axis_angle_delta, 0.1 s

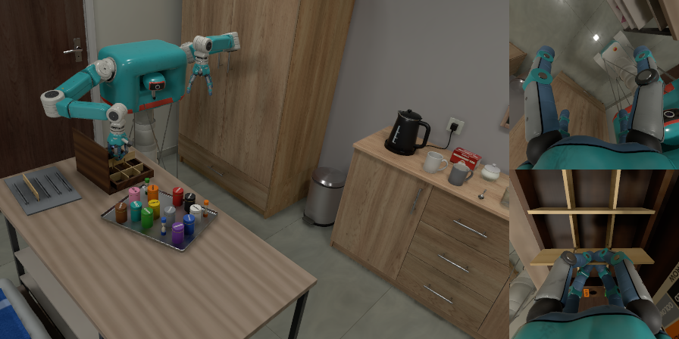R 415 -429 78, -2 -2 -100, -69 -73 3, 2, tips 0 -8 122, 8 0 122, 0 8 123, -8 0 122. L 418 31 309, 0 0 -100, 0 -100 0, 126, tips 0 73 123, 73 0 123, 0 -73 123, -73 0 123. Base. Camera 1879 -1310 1071, -53 67 -51, 73 67 12

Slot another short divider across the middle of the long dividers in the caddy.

right position: 0.1 0.1 -1.1; rotation: 0.41 -0.85 0.33 0.1; gripper: 0.0; thumb: 0.0 1.8 -1.2; index: -2.9 -0.1 -2.6; middle: 0.0 -3.0 -2.4; ring: 2.7 -0.2 -2.1
left position: 0.0 0.0 0.0
base: 0.0 0.0 0.0
